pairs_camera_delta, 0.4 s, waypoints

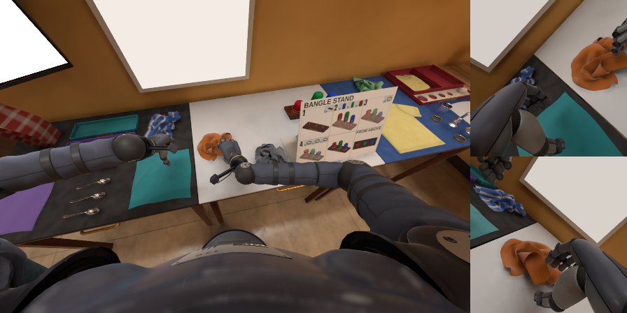R -52 -13 704, -18 12 98, -36 -93 5, 50, tips 15 14 125, 21 79 125, 4 79 125, -12 80 122, -27 82 109. L -257 -7 624, 0 53 85, 0 85 -53, 62, tips 15 -8 124, 21 -86 125, 4 -86 125, -12 -86 122, -27 -86 110. Base. Head -3 58. Camera 1429, 0 -53 -85

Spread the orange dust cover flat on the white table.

R: position x=-3 y=+6 z=+18 rotation rx=+13.8 ry=-4.5 rz=+4.1 grip=-1 thumb thumb_x=+0 thumb_y=+0 thumb_z=+0 index index_x=+0 index_y=+0 index_z=+0 middle middle_x=+0 middle_y=-1 middle_z=+0 ring ring_x=+0 ring_y=+0 ring_z=+0 | L: position x=+0 y=+0 z=+0 grip=-1 thumb thumb_x=+0 thumb_y=+0 thumb_z=+0 index index_x=+0 index_y=+0 index_z=+0 middle middle_x=+0 middle_y=+0 middle_z=+0 ring ring_x=+0 ring_y=+0 ring_z=+0 little little_x=-1 little_y=-3 little_z=-1 | base forward=+0 left=+0 turn_left=+0.0
